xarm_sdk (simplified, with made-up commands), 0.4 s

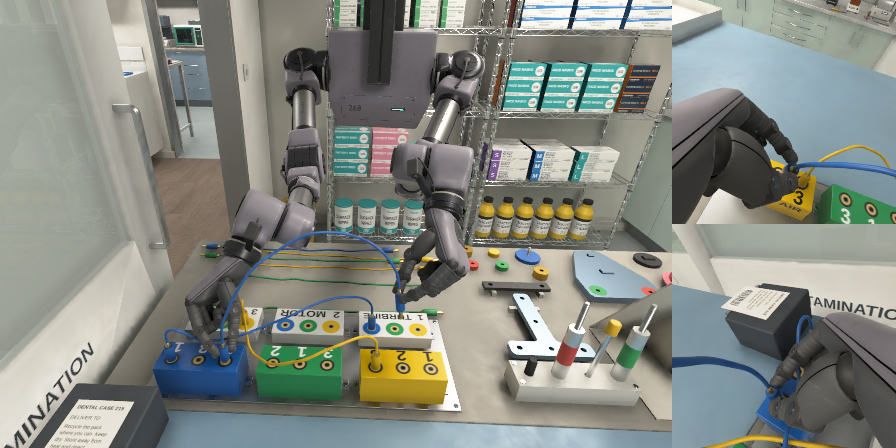R 808 -185 86, 60 38 -70, 39 -91 -16, 0, tips 13 34 124, 21 55 125, 5 44 66, -12 42 58, -28 39 52. L 737 85 170, 37 -61 -70, -78 -62 13, 0, tips 12 -36 124, 21 -57 125, 5 -45 63, -12 -43 56, -28 -40 51. Base. Camera 1203 50 537, -87 -13 -48, -15 99 1
right.set_servo_cartesian([807.6, -185.0, 86.2, -166.9, -43.8, 14.0])
right.set_gripper_position(3)
right.move_thumb(12.6, 34.1, 124.2)
right.move_index(21.1, 55.0, 125.4)
right.move_middle(5.0, 44.1, 65.8)
right.move_ring(-11.6, 41.5, 58.0)
right.move_little(-27.5, 39.4, 52.4)
left.set_servo_cartesian([737.2, 85.1, 170.3, 169.7, -44.3, -44.4])
left.set_gripper_position(2)
left.move_thumb(12.3, -35.6, 123.9)
left.move_index(21.3, -56.9, 125.5)
left.move_middle(5.0, -44.7, 62.9)
left.move_ring(-11.7, -42.6, 56.1)
left.move_little(-27.7, -39.8, 51.0)
base.move(0.0, 0.0, 0.0)

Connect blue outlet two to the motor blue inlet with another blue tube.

right.set_servo_cartesian([808.6, -183.4, 98.3, -167.7, -43.5, 14.5])
right.set_gripper_position(111)
right.move_thumb(16.0, 27.6, 123.9)
right.move_index(22.6, 67.2, 125.1)
right.move_middle(5.0, 43.5, 73.6)
right.move_ring(-11.7, 40.3, 65.6)
right.move_little(-26.7, 37.7, 59.4)
left.set_servo_cartesian([736.7, 85.0, 170.5, 169.6, -44.3, -44.3])
left.set_gripper_position(0)
left.move_thumb(15.0, -43.9, 121.7)
left.move_index(20.3, -47.9, 122.3)
left.move_middle(5.0, -44.7, 63.1)
left.move_ring(-11.6, -42.5, 56.3)
left.move_little(-27.4, -39.7, 51.3)
base.move(-0.1, 0.0, 0.0)
